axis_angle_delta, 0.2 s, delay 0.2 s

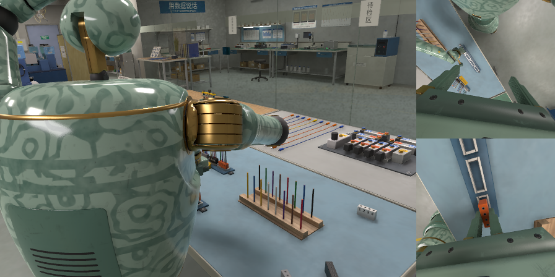R 419 -98 856, 0 0 -100, 69 -72 0, 16. L 333 103 1369, 0 0 -100, 0 100 0, 110. Base. Camera -527 -325 1405, 93 16 -34, 15 -99 -6

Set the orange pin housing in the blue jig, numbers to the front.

right position: -0.1 0.1 -2.0; rotation: 0.04 -0.04 1.00 0.7; gripper: 0.0
left position: 0.0 0.0 0.0
base: 0.0 0.0 0.0
